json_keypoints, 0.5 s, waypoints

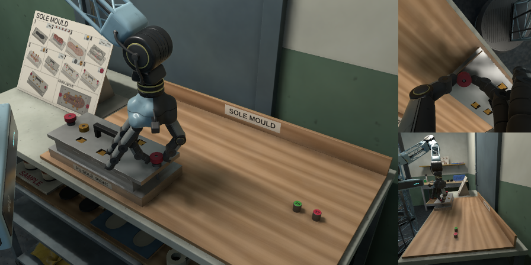R 472 181 118, 0 0 -100, -98 20 0, 27, tips 0 -27 175, 30 111 168, 0 23 178, -30 111 168. Base. Camera 314 -640 729, 26 79 -55, 95 -32 0
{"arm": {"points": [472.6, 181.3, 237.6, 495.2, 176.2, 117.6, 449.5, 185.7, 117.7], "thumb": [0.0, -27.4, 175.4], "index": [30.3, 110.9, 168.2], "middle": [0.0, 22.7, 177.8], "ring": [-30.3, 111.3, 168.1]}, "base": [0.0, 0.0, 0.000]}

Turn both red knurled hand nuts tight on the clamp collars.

{"arm": {"points": [472.5, 181.3, 237.9, 496.3, 176.0, 117.9, 448.3, 186.0, 117.9], "thumb": [0.0, -28.4, 175.5], "index": [30.3, 111.9, 167.6], "middle": [0.0, 23.4, 178.4], "ring": [-30.3, 112.0, 167.9]}, "base": [0.3, 0.1, 0.000]}
